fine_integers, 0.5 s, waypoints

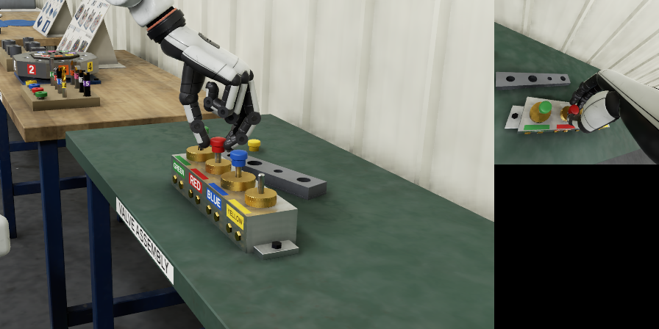R 399 -436 969, 1 -1 -100, 69 -73 1, 22, tips 22 44 177, 34 88 178, 9 87 178, -15 61 80, -31 60 72. Base. Camera -371 -1202 1275, 71 64 -31, 68 -73 3
39864,-43560,96908,29133,11557,61,2206,2198,4436,17690,3424,8823,17802,887,8722,17795,-1460,6062,7964,-3124,5969,7203,0,0,0

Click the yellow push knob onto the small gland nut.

44308,-40921,100041,29142,11561,66,4287,2191,3452,17693,3419,9787,17794,888,9890,17785,-1446,5705,9175,-3026,5595,8303,-1,5,2
